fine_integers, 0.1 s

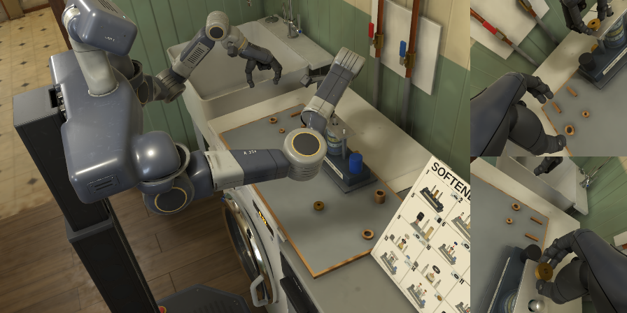R 616 51 1030, -1 0 -100, 19 98 -1, 23, tips 15 27 124, 24 66 126, 6 65 126, -10 40 66, -22 39 60. L 505 252 1065, 0 0 -100, -97 26 0, 60, tips 15 -9 124, 24 -84 125, 7 -85 126, -10 -40 66, -21 -40 59. Base. Camera 44 -940 1839, 20 74 -64, 92 -37 -15
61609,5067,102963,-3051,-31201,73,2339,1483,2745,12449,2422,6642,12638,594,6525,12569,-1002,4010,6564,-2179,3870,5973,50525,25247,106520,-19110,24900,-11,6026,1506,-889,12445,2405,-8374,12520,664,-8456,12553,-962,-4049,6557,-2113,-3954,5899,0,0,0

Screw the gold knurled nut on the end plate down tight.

61598,5110,102869,-5366,-30960,65,870,1483,3145,12349,2322,6142,12538,594,6325,12469,-1008,4010,6595,-2079,3870,5873,50520,25350,106497,-19108,24901,-14,6035,1515,-856,12446,2400,-8357,12521,661,-8404,12555,-964,-4058,6515,-2171,-3960,5902,-2,-2,-2
